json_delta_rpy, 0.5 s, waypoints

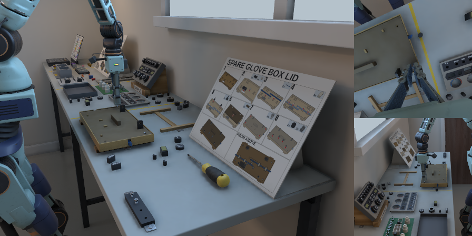R 405 109 71, 0 0 -100, 10 100 0, 8. Base. Camera 87 -1110 422, 41 85 -33, 90 -44 -1

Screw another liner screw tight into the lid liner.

{"arm": {"position": {"x": 0.9, "y": -2.7, "z": -2.0}, "rotation": {"roll": 0.0, "pitch": -0.1, "yaw": -0.2}, "grip": 0.00}, "base": {"forward": -0.3, "left": 0.3, "turn_left": 0.0}}
